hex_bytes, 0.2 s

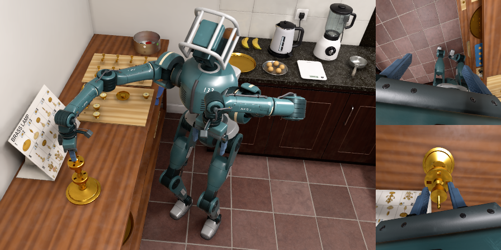R -440 1146 1015, 0 100 0, 18 0 -98, 41. L 121 964 923, 0 100 0, -82 0 57, 110. Base. Camera 1407, 3 68 73, 100 -4 0

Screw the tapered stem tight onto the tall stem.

7FD8067FA80280164DC8F800800800800800800000800800800
